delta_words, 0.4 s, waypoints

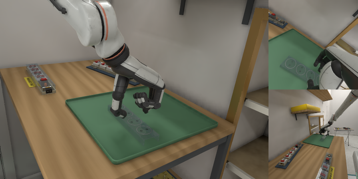R 26 316 578, -1 100 1, 87 0 50, 34, tips 22 28 161, 22 105 163, 9 62 105, -14 57 94, -30 56 85. Camera 365, 3 38 92, 100 -8 0

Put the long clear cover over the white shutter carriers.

R right 1 down 6 near 3 tipnear 1 cw 1 open 1t500500500i500500500m500500500r500500500l500500500
